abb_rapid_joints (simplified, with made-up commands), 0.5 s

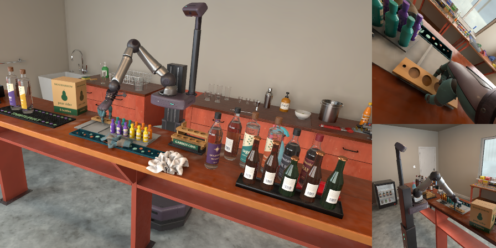R joints 77 51 44 111 -52 5 -2, 468 -251 28, 0 0 -100, 100 0 0, 35, tips 15 12 124, 15 81 125, 6 43 74, -10 40 66, -22 39 60. Torso joints 858. Base. Camera 1826 819 674, -88 -32 -35, -37 92 9
MoveAbsJ [77.3,50.6,44.3,110.8,-52.2,5.1,-1.7], v10, fine, tool0;
g_MoveTo 35.1;
Set_thumb [15.3,12.2,124.3];
Set_index [14.7,81.1,125.2];
Set_middle [6.3,43.4,74.3];
Set_ring [-9.9,40.2,66.0];
Set_little [-21.6,39.1,59.7];
Set_torso [857.7];
Set_base [0.0,0.0,0.0];

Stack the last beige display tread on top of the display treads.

MoveAbsJ [77.3,50.5,44.2,110.8,-52.2,5.1,-1.6], v10, fine, tool0;
g_MoveTo 14.0;
Set_thumb [16.2,30.2,122.4];
Set_index [17.0,62.9,123.3];
Set_middle [6.3,43.4,71.3];
Set_ring [-9.9,40.2,63.0];
Set_little [-20.6,39.1,56.7];
Set_base [0.0,0.1,0.0];
